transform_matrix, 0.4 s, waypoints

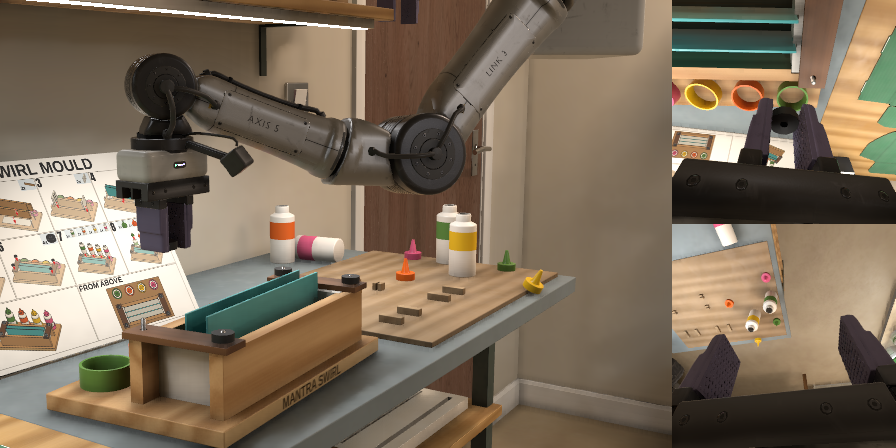R 250 -500 516, 0 0 -100, -49 -87 0, 94. L 541 481 205, 0 -1 -100, 56 83 -1, 23. Base. Camera 307 1485 388, 4 -99 -16, -100 -4 0
right matrix: 0.872 -0.490 0.000 0.250 -0.490 -0.872 -0.002 -0.500 0.001 0.002 -1.000 0.516; gripper: 0.094
left matrix: -0.827 0.563 -0.003 0.541 0.563 0.827 -0.009 0.481 -0.002 -0.009 -1.000 0.205; gripper: 0.023
base: 0.000 0.000 0.000

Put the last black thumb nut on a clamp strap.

right matrix: 0.872 -0.490 -0.001 0.250 -0.490 -0.872 -0.002 -0.500 0.000 0.002 -1.000 0.516
left matrix: -0.920 0.391 -0.004 0.562 0.391 0.920 0.000 0.513 0.003 -0.001 -1.000 0.164; gripper: 0.014
